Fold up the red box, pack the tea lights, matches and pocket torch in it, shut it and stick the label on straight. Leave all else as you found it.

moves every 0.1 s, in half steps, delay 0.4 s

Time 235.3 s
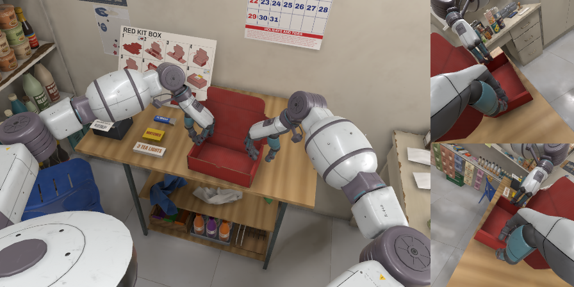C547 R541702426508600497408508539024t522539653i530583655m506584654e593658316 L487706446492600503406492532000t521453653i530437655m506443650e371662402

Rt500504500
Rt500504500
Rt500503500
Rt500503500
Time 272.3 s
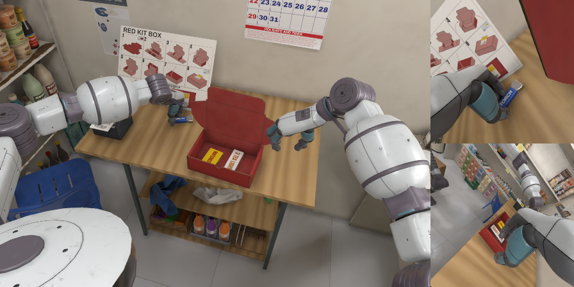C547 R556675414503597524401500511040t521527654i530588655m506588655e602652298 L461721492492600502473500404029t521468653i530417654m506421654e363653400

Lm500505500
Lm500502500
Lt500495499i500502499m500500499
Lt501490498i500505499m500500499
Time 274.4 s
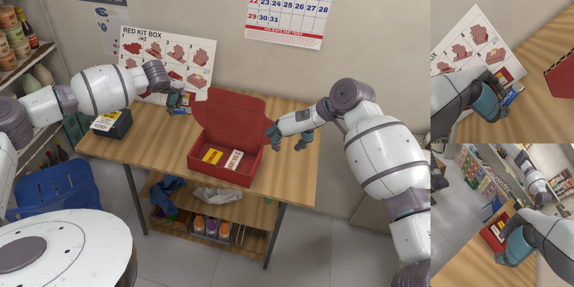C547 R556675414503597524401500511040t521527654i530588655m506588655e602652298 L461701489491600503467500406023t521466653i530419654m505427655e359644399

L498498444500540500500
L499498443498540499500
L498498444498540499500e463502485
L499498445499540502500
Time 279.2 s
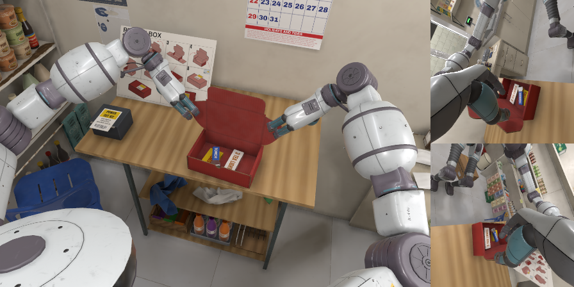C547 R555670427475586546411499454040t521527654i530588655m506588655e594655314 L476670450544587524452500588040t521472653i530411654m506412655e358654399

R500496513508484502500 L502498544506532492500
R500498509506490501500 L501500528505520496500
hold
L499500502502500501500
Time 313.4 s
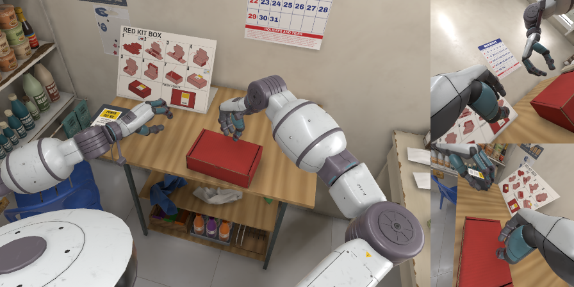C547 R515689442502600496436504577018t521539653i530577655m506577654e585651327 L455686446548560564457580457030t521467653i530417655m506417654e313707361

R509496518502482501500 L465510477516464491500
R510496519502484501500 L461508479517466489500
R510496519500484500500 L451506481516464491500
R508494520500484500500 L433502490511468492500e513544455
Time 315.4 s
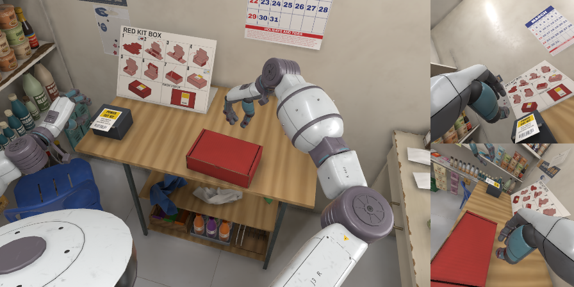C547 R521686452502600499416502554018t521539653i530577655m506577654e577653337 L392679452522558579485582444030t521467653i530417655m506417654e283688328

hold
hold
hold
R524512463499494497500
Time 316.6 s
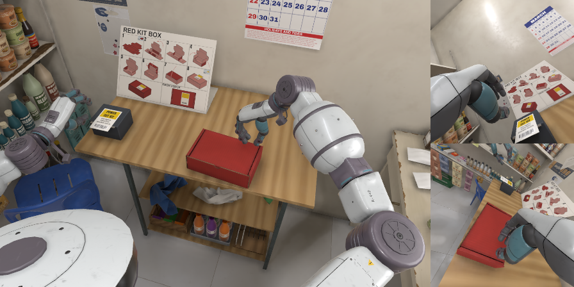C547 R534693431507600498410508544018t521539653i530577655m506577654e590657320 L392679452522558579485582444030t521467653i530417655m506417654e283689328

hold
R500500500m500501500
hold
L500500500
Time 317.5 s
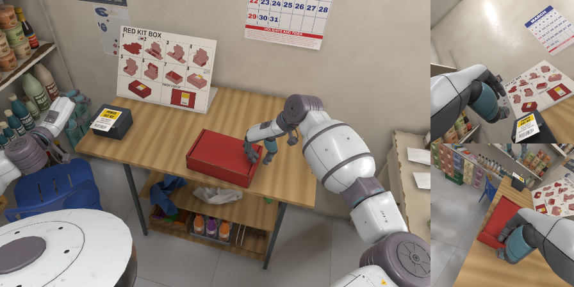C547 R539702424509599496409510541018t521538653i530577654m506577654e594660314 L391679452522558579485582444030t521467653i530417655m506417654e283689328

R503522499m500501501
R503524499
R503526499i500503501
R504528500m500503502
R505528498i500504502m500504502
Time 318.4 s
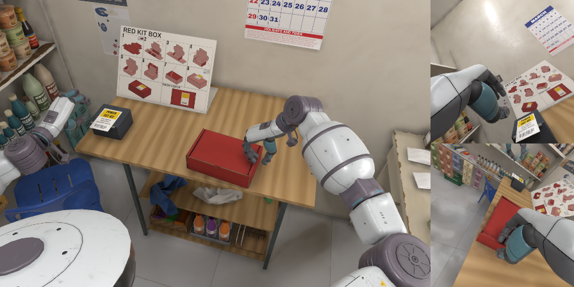C547 R538702424508600497409509541016t521538653i530574654m506575653e594661314 L391679452522558579485582444030t521467653i530417655m506417654e283689328

Rm500506503
Ri500507502m500507503
R501510503i500508503m500507504 L502524501505500498500e503520490
R498474508498500499500 L501562498516500495500e518582466
R489450521500502500500 L499592497522502493500
R473448542501506503500i500497499m500501500 L496598495523502494500e560666430
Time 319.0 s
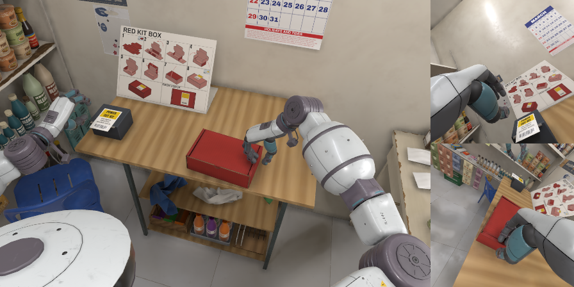C547 R538702424508600497409509541017t521538653i530575654m506576653e594661314 L391679452522558579485582444030t521467653i530417655m506417654e283689328

R462466559501508503500i500495498m500496498 L494592494523500494500e566650431
R455478571502510505500 L502582513519500494500e576632450
R452478581503512506500i500498499m500497498 L512570541516500495500e593624479
R451476585503514506500 L515546549e582590503
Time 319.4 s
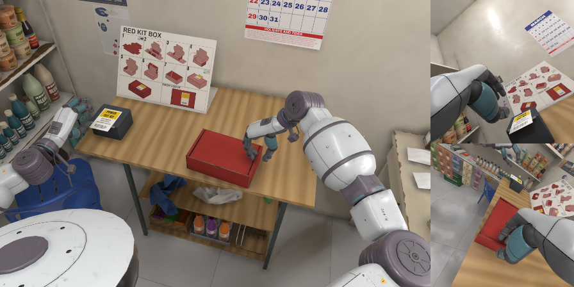C547 R537696427508600497410508542024t521538653i530583657m506582657e592658318 L392691451524548585487588454030t521467653i530417655m506417654e289712318

R448476586503514506500 L511524540e548544516
R462480559 L505502521e517512516
R482490525504504502500 L501500507500502500500e502500508
R498498504 Le497498501
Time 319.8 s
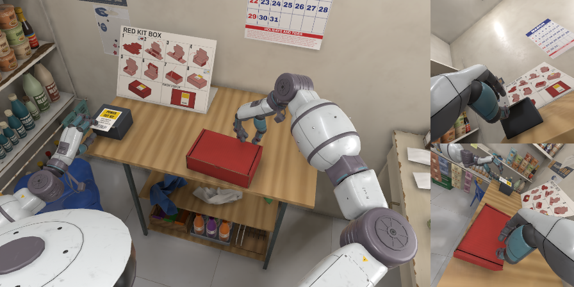C547 R527690442503600497413504549019t521538653i530578655m506578655e582656332 L392706456525535590491594466030t521467653i530417655m506417654e306736312

hold
hold
hold
hold
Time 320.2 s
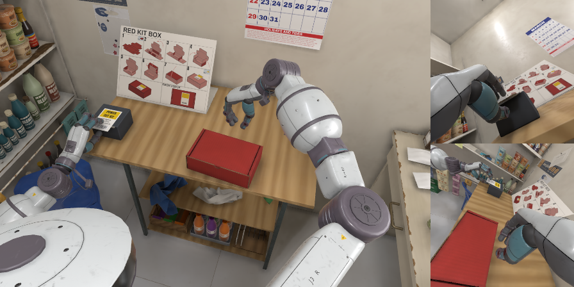C547 R521687452500600498415501553019t521538653i530577655m506577654e576655338 L393707461526534590491594467030t521467653i530417655m506417654e308738314

R500500500 L499502502
hold
R499502502
hold
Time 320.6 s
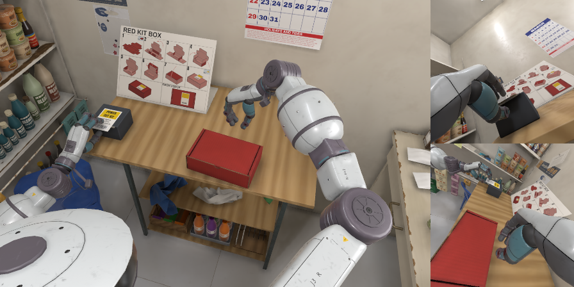C547 R521687452500600499415501553019t521538653i530577655m506577654e576655338 L393707460526535590491594467030t521467653i530417655m506417654e308738314

hold
Lt500497500i500503500m500502500
Lt500495500i500505500m500504500
Lt500495500i500506500m500504500
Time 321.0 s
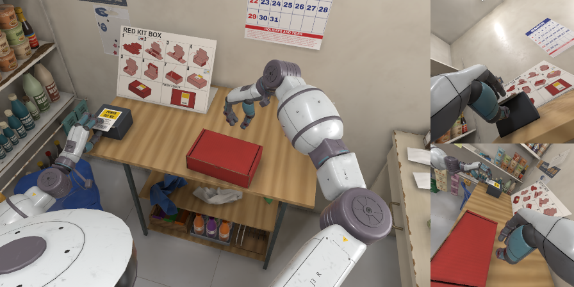C547 R521688452500600499415501553019t521538653i530577655m506577654e576655338 L393707461526535590491594467030t521467653i530417655m506417654e308738314

Lt500496500i500506500m500504500
Lt500496500i500506500m500504500
Li500506500m500504500
Lt500496500i500506500m500504500
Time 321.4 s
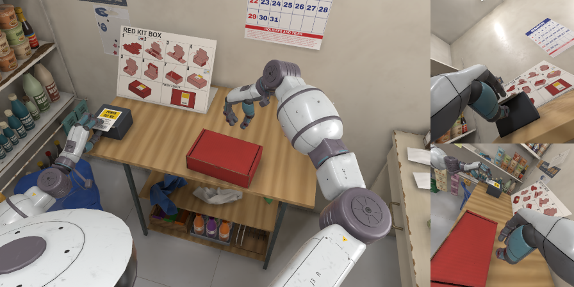C547 R521688452500600499415501553019t521538653i530577655m506577654e576655338 L393707461526535590491594467022t521463653i530422655m506420654e308738314

Lt500496500i500506499m500504500
Lt500496500i500506499m500504500
Lt500496500i500501499m500505500
Lt500496500m500505500
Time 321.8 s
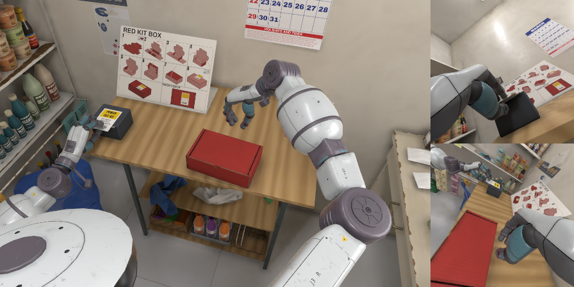C547 R521688452500600499415501553019t521538653i530577655m506577654e576655338 L393707461526535590491594467012t522459653i530429655m506425654e308738314

Lt500496500m500505500
Lt500496500m500502500
Lt500496500i500499500m500499500
Lt500498499i500501500m500502499
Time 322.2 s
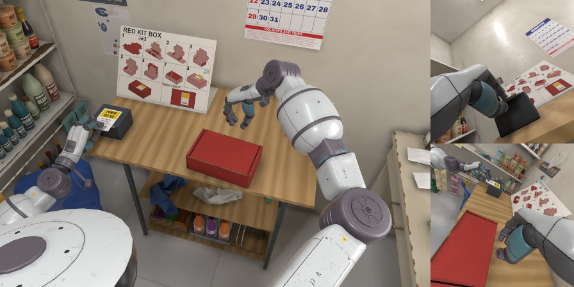C547 R521688452500600499415501553019t521538653i530577655m506577654e576655338 L393707461526534590491594467002t522454653i530431654m506431655e308738314

Lt500493497i500505498m500505498
Lt501489496i499509497m501507497
Lt501489496i499509497
hold
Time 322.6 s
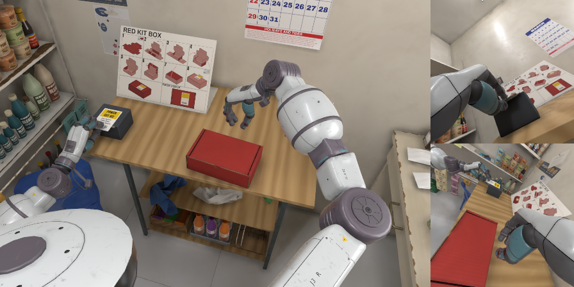C547 R521688452500600499415501553019t521538653i530577655m506577654e576655338 L393707461526534590491594467001t522451653i530430654m506430655e308738314

L498502495
L495500484
L492496468
L488486455e471482469
L487470448e457466470
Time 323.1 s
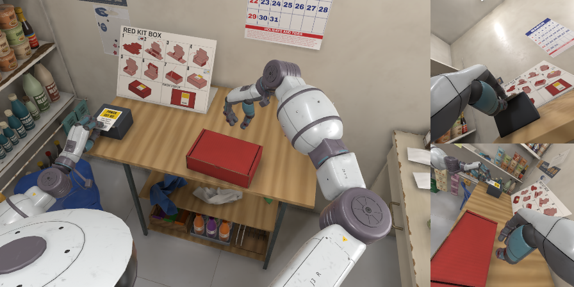C547 R521688452500600499415501553019t521538653i530577655m506577654e576655338 L393707461526534590491594467000t522450652i529432654m506432655e308738314

L487442448e442442485
L495420459e437422507
L512406473t501492497m499500500e443412535
L539412482i500506497e464426556
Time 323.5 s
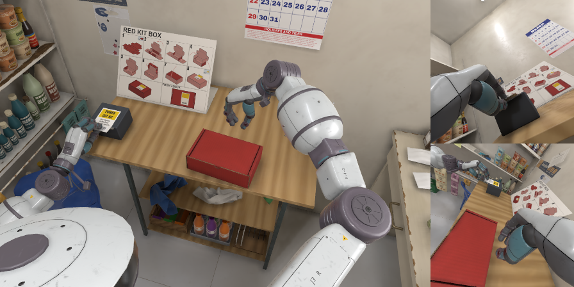C547 R521688453500600499415501553019t521538653i530577655m506577654e576655338 L391704454526534590491594467000t522448652i529433654m506434653e304735309

L574442485e500468568
L599474484500502500500e536514569
L612492485i500507497e559542568
L614498486e573552568
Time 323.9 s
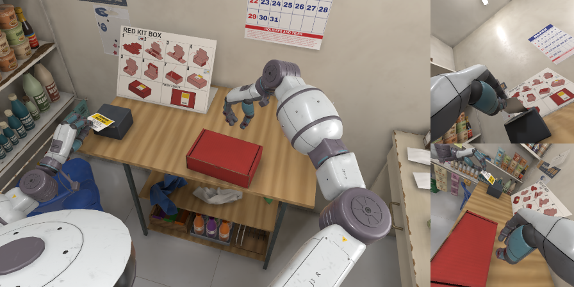C547 R521688452500600499415501553019t521538653i530577655m506577654e576655338 L394687447526535590491594467000t522447651i529433654m506435653e293719315

L616500487500504500500e582556564
L616502487e589556558
L614500486500504500500e594552554
L615500484500504500500e597548551
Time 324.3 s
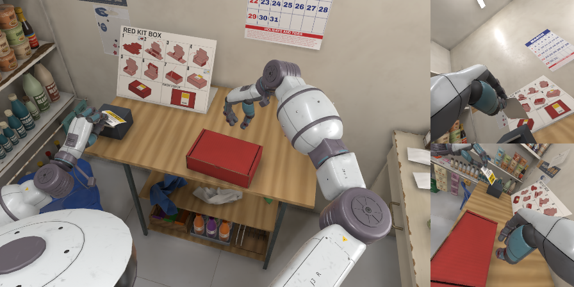C547 R521688452500600499415501553019t521538653i530577655m506577654e576655338 L413683444526535590490594467000t522447651i530432653m505435653e304725330

L615500484500504500500e601546549
L614500486e605542544
L614500486500504500500e606536538
L614500486e607532534
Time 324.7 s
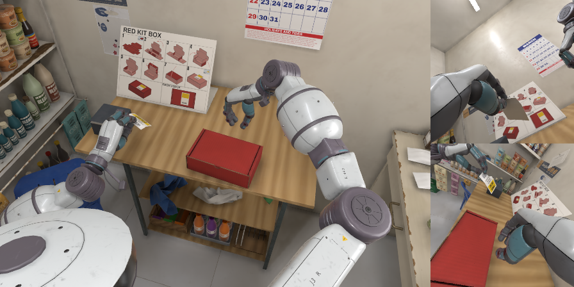C547 R521688452500600499415501553019t521538653i530577655m506577654e576655338 L440683440528535589490594467000t522446651i530433653m505435653e324736342

L613500483500504500500e608528530
L614502481e609526524
L613504478e609522517
L612506473500502500500e606520509
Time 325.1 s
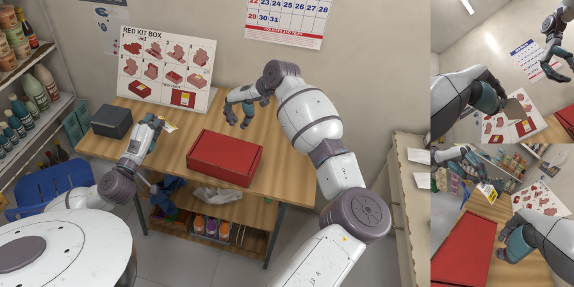C547 R521687452500600499415501553019t521538653i530577655m506577654e576655338 L464683437530534589489594467000t522446651i530433653m505435653e347744350

L609506469e606518502
L608512467e602516495
L602516466e593514491
L586526471e574512485
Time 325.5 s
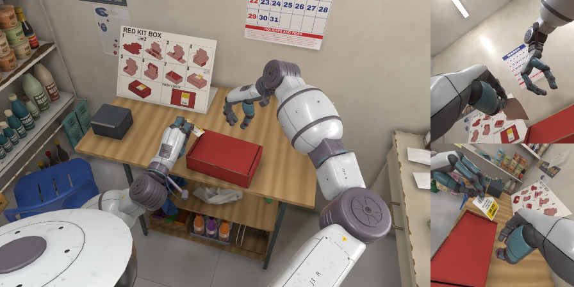C547 R521688452500600499415501553019t521538653i530577655m506577654e576655338 L488683433531534589489594468000t522446651i530433653m505435653e370749354

L550540483e534514479
L516550491e498518474
L495550488505502498500e477520470
L491544482509502496500e471520469
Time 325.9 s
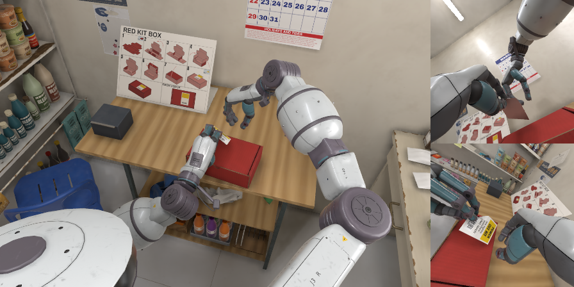C547 R521688452500600499415501553019t521538653i530577655m506577654e576655338 L507686426531534589489594468000t522446651i530433653m505435653e390753352

L491538479509500496500
L491532482506500497500
L497518489
L499506497502500501500
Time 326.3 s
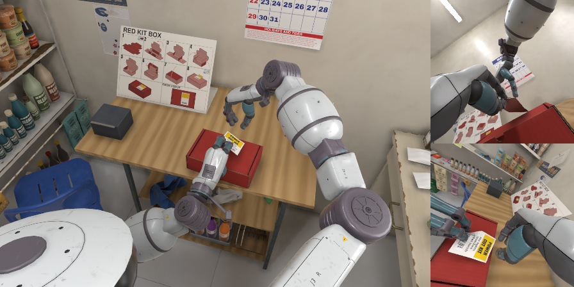C547 R521688452500600499415501553019t521538653i530577655m506577654e576655338 L511695424532532589489595470000t522446651i530433653m505435653e387756346

Lt503492497i499508497
hold
hold
hold
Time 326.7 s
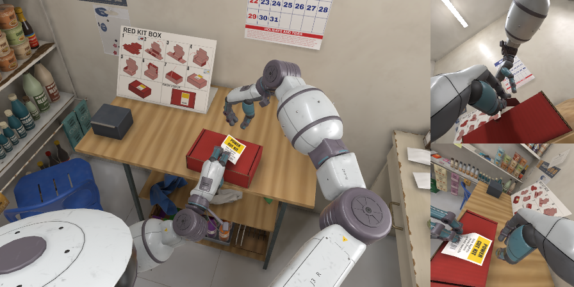C547 R521687452500600499415501553019t521538653i530577655m506577654e576655338 L509700420532528590491596474000t522446651i530433653m505435653e385759342

L500498500
hold
hold
R483528468501484498500 L502500508
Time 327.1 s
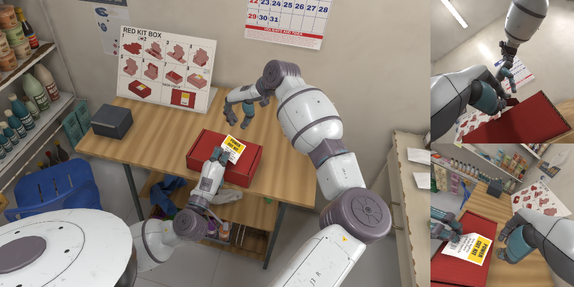C547 R521688452500600499415501553019t521538653i530577655m506577654e576655338 L509700421532528591491596474000t522446651i529432653m505435653e385758342

R470556441503472499500 L503500515500498500500
R477570449502476501500e521534477 L504500514
R492560477e511524488
R497548494e502522496
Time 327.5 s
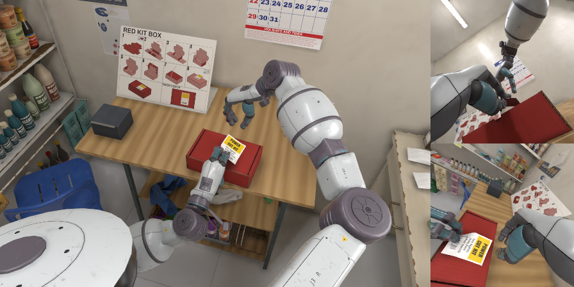C547 R519689450501600499413501550019t521538653i530577655m506577654e577656337 L510700421532528591491596474000t522446651i529432653m505435653e385758343

R498534499
R500518500 Lm501499501
R503516499498500499500m500502502 Lm501501499
R503516499
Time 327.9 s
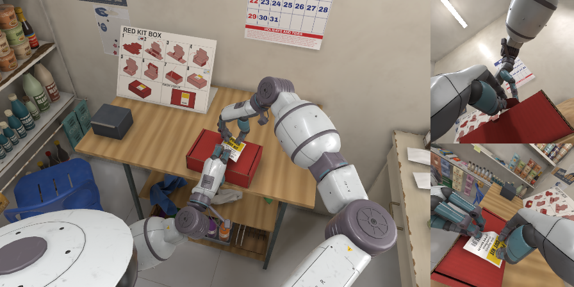C547 R516701444501600500409501541019t521538653i530577655m506577654e580663333 L510700423531528591491596474000t522446651i529432653m505435653e386758343

Lm500502499
Rm499503502 L501500498
Rm499504503 L504500497500496500500
Ri500502501 L509500496500492500500
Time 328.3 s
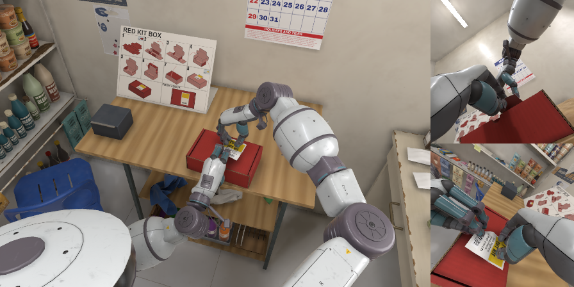C547 R516702444500600500409500541017t521538653i530576654m506576653e580664333 L510700423531528591491596474000t522447651i529432653m506435653e386758343

Rm500504503 L512500495500490500500
L513500498500490500500
Rm500505502
L503502499
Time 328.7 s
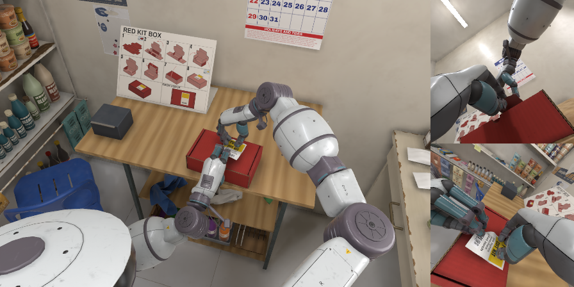C547 R516702444500600501409500541017t521539653i530576654m505576654e580664333 L510700423529528592492596474000t522447651i529432654m506436653e388758342

hold
hold
Ri501502500
Rm500505502
